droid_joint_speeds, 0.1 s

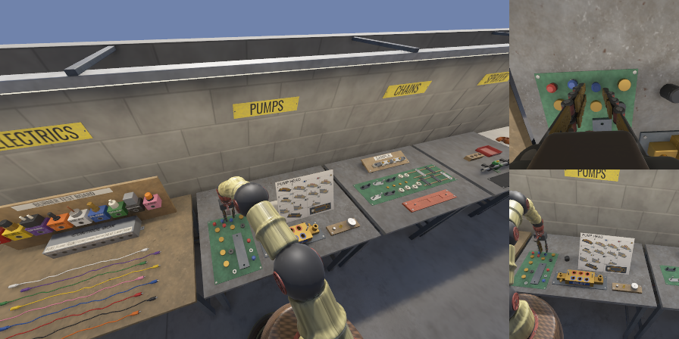R joints -33 56 23 58 -1 43 13, 643 403 62, 0 -1 -100, 35 -94 1, 36. Torso joints 414. Base. Camera 64 206 1056, 72 4 -69, 7 -100 0

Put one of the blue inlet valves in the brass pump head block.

[-0.01, 0.02, 0.01, -0.01, 0.00, -0.02, 0.01, 0.73, 0.000, 0.000, 0.000, 0.00]
